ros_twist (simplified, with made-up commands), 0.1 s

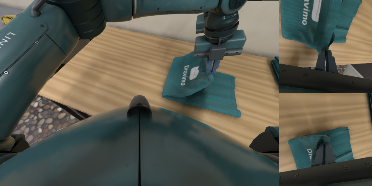R 552 -316 1001, 15 -42 -89, -35 -87 35, 4. L 368 -253 1004, -12 -33 -94, -30 -89 35, 5. Base. Head 0 57. Camera 99 0 1277, 54 0 -84, 0 -100 0

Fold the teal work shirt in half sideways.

right_twist: {linear: {x: 0.018, y: 0.046, z: 0.000}, angular: {x: 0.00, y: 0.00, z: 0.00}}
right_gripper: {position: 0.000}
left_twist: {linear: {x: 0.015, y: 0.043, z: 0.001}, angular: {x: 0.00, y: 0.00, z: 0.00}}
left_gripper: {position: 0.004}
cmd_vel: {linear: {x: -0.013, y: -0.046}, angular: {z: 0.00}}
head: {pan: 0.00, tilt: 0.00}
